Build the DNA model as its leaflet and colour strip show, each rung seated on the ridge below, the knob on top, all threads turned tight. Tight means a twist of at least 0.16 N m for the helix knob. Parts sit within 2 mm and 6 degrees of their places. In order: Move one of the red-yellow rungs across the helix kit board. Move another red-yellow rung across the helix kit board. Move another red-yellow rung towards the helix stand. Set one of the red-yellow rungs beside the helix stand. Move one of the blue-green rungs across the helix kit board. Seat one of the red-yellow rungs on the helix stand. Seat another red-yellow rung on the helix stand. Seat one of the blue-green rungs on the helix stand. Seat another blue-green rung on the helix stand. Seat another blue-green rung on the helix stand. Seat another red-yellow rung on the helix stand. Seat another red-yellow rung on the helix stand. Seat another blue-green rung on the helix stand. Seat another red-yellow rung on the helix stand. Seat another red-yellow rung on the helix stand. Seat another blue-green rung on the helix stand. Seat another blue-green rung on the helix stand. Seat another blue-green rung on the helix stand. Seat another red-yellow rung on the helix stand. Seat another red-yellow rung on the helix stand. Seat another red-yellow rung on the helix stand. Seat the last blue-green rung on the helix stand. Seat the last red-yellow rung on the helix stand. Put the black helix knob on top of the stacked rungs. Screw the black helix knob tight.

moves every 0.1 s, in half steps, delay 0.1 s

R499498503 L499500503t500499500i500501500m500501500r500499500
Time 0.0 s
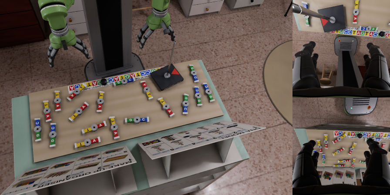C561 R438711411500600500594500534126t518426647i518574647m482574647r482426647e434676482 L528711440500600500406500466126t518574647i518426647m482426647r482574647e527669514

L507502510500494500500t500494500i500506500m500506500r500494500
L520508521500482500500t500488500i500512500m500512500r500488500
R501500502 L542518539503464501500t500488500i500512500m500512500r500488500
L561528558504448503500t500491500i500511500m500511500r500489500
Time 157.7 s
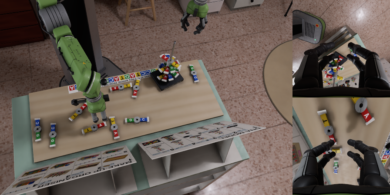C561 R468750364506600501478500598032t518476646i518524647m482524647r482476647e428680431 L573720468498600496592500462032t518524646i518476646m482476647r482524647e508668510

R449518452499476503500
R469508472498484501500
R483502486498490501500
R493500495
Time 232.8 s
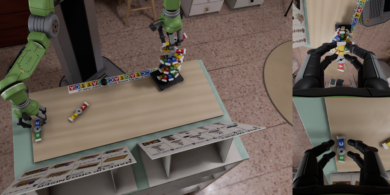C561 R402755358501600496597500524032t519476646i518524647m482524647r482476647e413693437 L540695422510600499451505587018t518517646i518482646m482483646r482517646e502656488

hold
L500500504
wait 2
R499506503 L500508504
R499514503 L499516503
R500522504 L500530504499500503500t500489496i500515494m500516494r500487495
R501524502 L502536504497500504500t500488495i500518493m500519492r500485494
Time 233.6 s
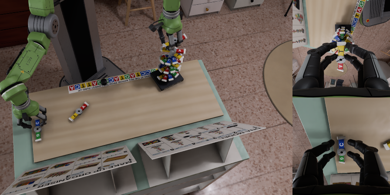C561 R402756358501600496597500524032t519476646i518524647m482524647r482476647e413693437 L540697422510600500451505587018t518517646i518482646m482483646r482517646e502658488

R501518502 L501538506496500505500t501486494i500520492m500520491r500483493
R501512502 L501530506496500505500m500521491r500482493
R500506504 L501518506i500521491
Lt500486494m500522491
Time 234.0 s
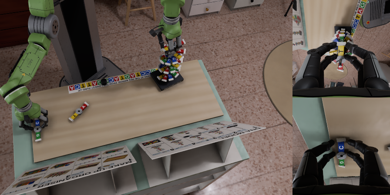C561 R402761358501600496597500524032t519476646i518524647m482524647r482476647e413693437 L540704422507600498451506587018t518516646i518482646m482483646r482516645e502662490

L500500504
Rt500502500i500498500m500497500r500504500 Lt500490496i500516494m500516494r500487495
Rt500505500i500496500m500495500r500506500 Lt500496499i500506499m500506499r500495499
Rm500495500 Lt500501500i500499500m500499500r500501500
Rt500505500i500496500m500495500r500506500 Lt500501500i500499500
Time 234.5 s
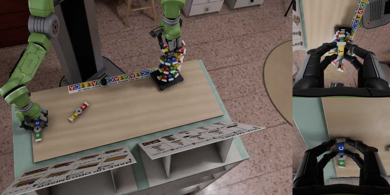C561 R402761358501600496597500524029t519478646i518523646m482522647r482478647e413693437 L540705422506600497451506587018t518517646i518482646m482482647r482516646e502663490

Rt500505500i500496500m500495500r500506500 Lt500502499i500499499m500499499r500502499
Ri500496500m500499499r500501499 Lt500502500i500498500m500499500r500502500
Rt500501500i500499500m500498499r500503499 Lt500505500i500496500m500496500r500505500
Rt500505498i500492497m500490496r500511496 Li500496500m500496500r500505501
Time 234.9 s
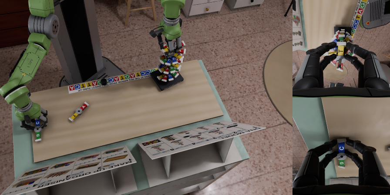C561 R402761358501600496597500524021t519483647i518520647m482519647r482482648e413693437 L540705422506600497451506587023t518519646i518480646m482479647r482518645e502663490

Rt500511496i500484494m500482494r500519493
Rt500515494i500478491m500476491r500524490 Lt500502500r500503501
Rt500514494r500522490
Ri500480492m500478491r500522490
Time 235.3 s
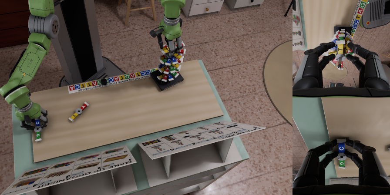C561 R402761358501600496597500524019t519484646i518518646m482518646r482483647e413693437 L540705422506600497450506587031t518523646i518476646m482476647r482523646e502663490

Rm500479491
hold
hold
R499480503 L492484498t500505500i500495500m500495500r500505500
R503458501500494500500 L477470492
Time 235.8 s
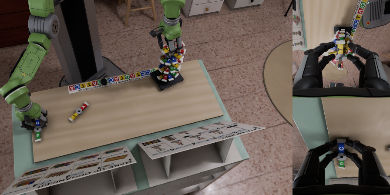C561 R402761358501600496597500524018t518484646i518518646m482517646r482483647e413693437 L540705422506600497451506587032t518524646i518476646m482475647r482524647e502663490

R518438488500472500500 L448468483501506502500m500496500
R536430474498448501500 L420482478502514504500
R552426470498434501500 L405514476502530504500r500501500
R564426472500428500500 L403546480502544504500
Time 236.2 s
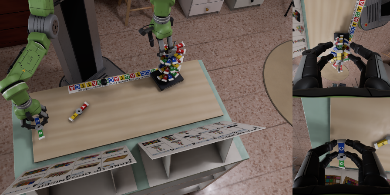C561 R407748355502600495588501548018t518484646i518518646m482517646r482483647e414692435 L528700418505600498457504590042t518529646i518471646m482471647r482529647e499660488

R576426481500428500500 L411570487502554504500
R584426491499430498500e509492484 L417580490502558504500e472530511
R589428504499438498500 L420584495500556504500
R594430513500446500500 L419584498499550503500
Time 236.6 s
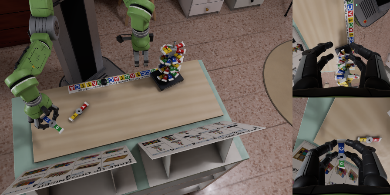C561 R423733351504600496553502585018t518484646i518518646m482517646r482483647e416689429 L509715414503600499494501600042t518529646i518471646m482471647r482529647e492666489

R595436524500454500500 L420584500499542503500
R594440531501460497500 L420586503501536502500
R594444535501466497500 L420584503501532502500
R596446539502470499500 L420584503499526503500
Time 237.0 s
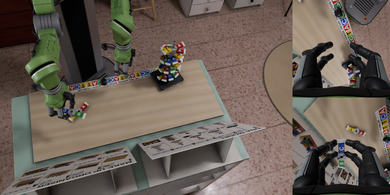C561 R443720356505600496524502597018t518484646i518518646m482517646r482483647e421686428 L492733413501600500524500597042t518529646i518471646m482471647r482529647e487673490

R595448542502472499500 L421582506499520503500
R595448542501472497500 L429574507498516501500
R596448543501472497500 L447554506498512501500
R595448544500472500500 L466532505
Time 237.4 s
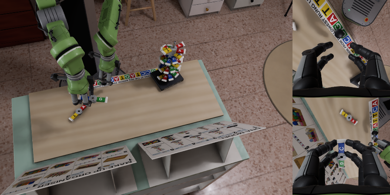C561 R463709364506600498503502600018t518484646i518518646m482517646r482483647e427679429 L476749414501600501538499592042t518529646i518471646m482471647r482529647e482678490

R595448544500474500500 L484516504498502501500
R595448542501474497500
R595446542501472497500 L499502503
R595446542501472497500
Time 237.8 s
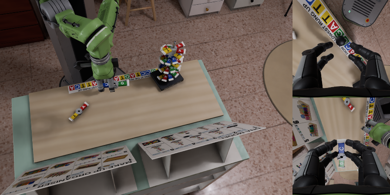C561 R483698373506600499483502599018t518484646i518518646m482517646r482483647e434669429 L473753414501600500540500592042t518529646i518471646m482471647r482529647e480679490

R594446543499474498500
R594446543499474498500
R595446544501472497500
R595448544501472497500
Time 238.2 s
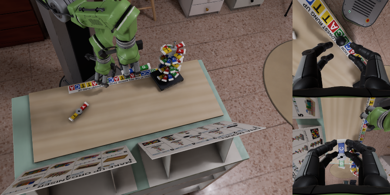C561 R503687382506600500464502593018t518484646i518518646m482517646r482483647e444658428 L473753414500600500540500592042t518529646i518471646m482471647r482529647e480679490

R595446542499472498500
R595448542499472498500
R595452546501470497500
R593460554500468496500
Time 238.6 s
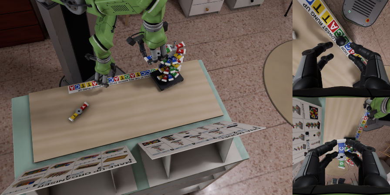C561 R523677390506600502445502584018t518484646i518518646m482517646r482483647e457647426 L473753414500600500540500592042t518529646i518471646m482471647r482529647e480679490

R590476565500462496500
R581498574500456496500
R562528580500452496500
R538554582500452496500
